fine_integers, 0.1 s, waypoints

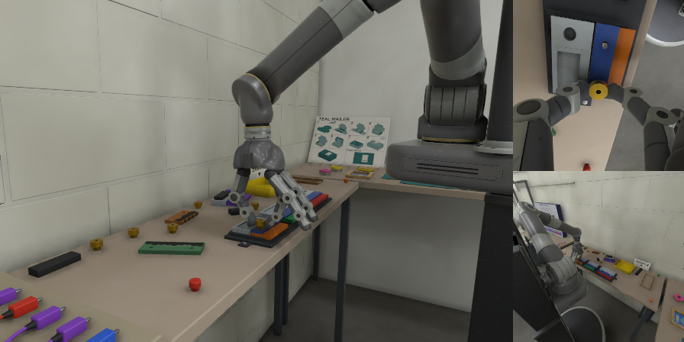R 345 385 853, -5 -2 -100, -95 -31 5, 20, tips 0 -23 176, 30 111 168, 0 20 178, -30 110 168. Base. Camera -129 963 1085, 64 -75 -17, -76 -65 1
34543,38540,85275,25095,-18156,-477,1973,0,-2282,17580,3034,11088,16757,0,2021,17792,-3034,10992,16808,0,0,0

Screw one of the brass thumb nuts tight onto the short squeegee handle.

34562,38505,85217,25381,-17747,-463,557,0,-1991,17493,3034,11078,16766,0,1721,17693,-3034,10997,16803,-1,1,12
